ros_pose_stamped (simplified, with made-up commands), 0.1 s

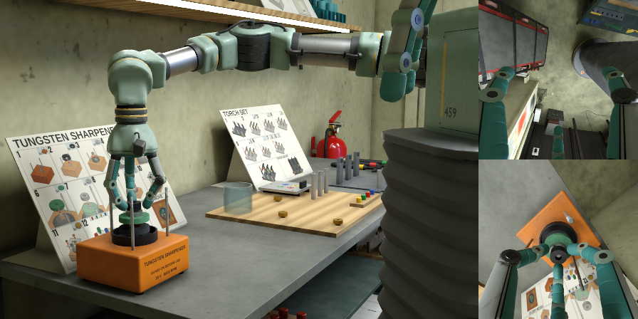R 627 -255 152, 0 0 -100, 93 -36 0, 34, tips 0 -25 147, 21 12 146, -21 12 147. L 346 359 387, 0 0 -100, 0 -100 0, 142, tips 0 82 147, 71 -41 147, -71 -41 147. Base. Camera 604 796 397, -17 -97 -16, -99 17 0
right_pose: {position: {x: 0.6274, y: -0.2549, z: 0.1523}, orientation: {x: 0.823, y: 0.568, z: 0.001, w: 0.002}}
right_gripper: {position: 0.0335}
right_thumb: {thumb_x: 0.0000, thumb_y: -0.0248, thumb_z: 0.1468}
right_index: {index_x: 0.0214, index_y: 0.0124, index_z: 0.1463}
right_middle: {middle_x: -0.0214, middle_y: 0.0123, middle_z: 0.1466}
left_pose: {position: {x: 0.3460, y: 0.3586, z: 0.3865}, orientation: {x: 1.000, y: 0.000, z: -0.001, w: 0.001}}
left_gripper: {position: 0.1421}
left_thumb: {thumb_x: 0.0000, thumb_y: 0.0820, thumb_z: 0.1466}
left_index: {index_x: 0.0711, index_y: -0.0410, index_z: 0.1465}
left_middle: {middle_x: -0.0711, middle_y: -0.0410, middle_z: 0.1465}
base: {forward: 0.0000, left: 0.0000, turn_left: 0.000}

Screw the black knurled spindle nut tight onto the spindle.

right_pose: {position: {x: 0.6278, y: -0.2551, z: 0.1521}, orientation: {x: 0.821, y: 0.571, z: 0.000, w: 0.002}}
right_gripper: {position: 0.0277}
right_thumb: {thumb_x: 0.0000, thumb_y: -0.0198, thumb_z: 0.1468}
right_index: {index_x: 0.0174, index_y: 0.0104, index_z: 0.1463}
right_middle: {middle_x: -0.0174, middle_y: 0.0093, middle_z: 0.1466}
left_pose: {position: {x: 0.3459, y: 0.3584, z: 0.3866}, orientation: {x: 1.000, y: 0.000, z: -0.001, w: 0.001}}
base: {forward: 0.0000, left: 0.0001, turn_left: 0.000}
